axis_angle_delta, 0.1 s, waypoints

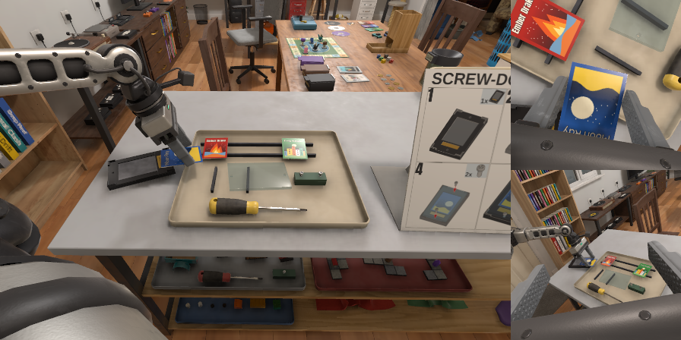R 375 -107 440, 24 96 -15, 97 -25 -5, 110. L 385 422 81, 26 -25 -93, -63 -77 4, 62. Base. Head 34 43. Camera 108 47 432, 60 41 -68, 57 -82 0

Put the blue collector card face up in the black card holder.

right position: 0.0 0.0 0.0
left position: -4.4 11.3 -2.1; rotation: 0.16 0.26 0.95 5.8; gripper: 5.2
base: 0.0 0.0 0.0
head: 0.8 -0.3
